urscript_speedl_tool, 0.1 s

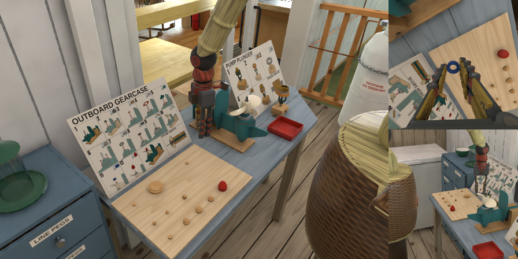R 27 612 825, 0 100 0, 42 0 -91, 28. Base. Camera 764, 0 60 80, 100 0 0

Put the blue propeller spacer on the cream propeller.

speedl(in_tool([0.096, -0.006, -0.204, 0.00, 0.00, 0.00]), a=5)
rq_move(210)
set_base([0.000, 0.000, 0.00])
